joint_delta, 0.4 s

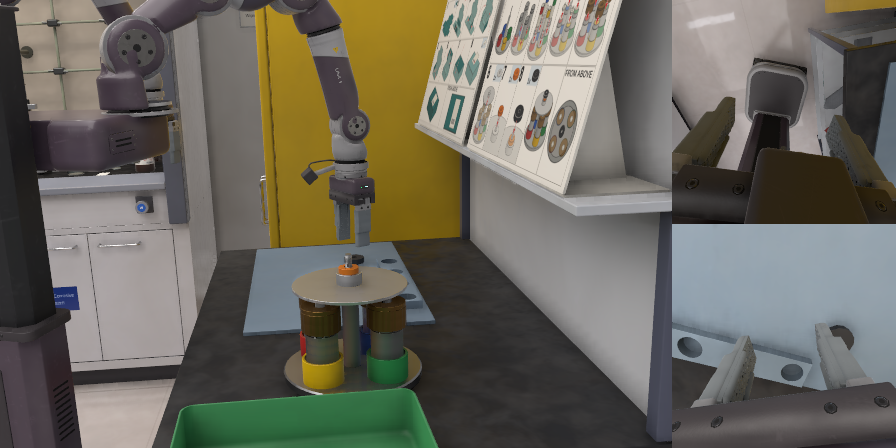R joints 52 53 24 89 -2 15 -8, 298 -497 89, -2 1 -100, 67 74 -1, 61. L joints -27 33 19 98 0 30 28, 414 4 231, 0 0 -100, 0 -100 0, 94. Torso joints 897. Base. Camera -1024 -873 442, 93 29 -23, 29 -96 -4

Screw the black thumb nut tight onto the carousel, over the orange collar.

R410583467400524547469500 L499499500501500500500500 B500500500
